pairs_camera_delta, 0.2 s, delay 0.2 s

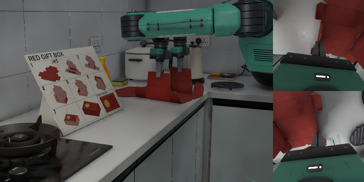R 223 -109 1930, 5 96 27, 59 -24 77, 2. L 106 -76 1777, -5 99 12, 59 -7 81, 2. Base. Camera 400, 0 -98 -20

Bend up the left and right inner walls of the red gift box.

R: position x=-1 y=+5 z=-1 rotation rx=-0.4 ry=-0.1 rz=+0.6 grip=-2 | L: position x=+1 y=+4 z=+2 rotation rx=+0.8 ry=+0.1 rz=-0.3 grip=-2 | base forward=+0 left=+0 turn_left=+0.0
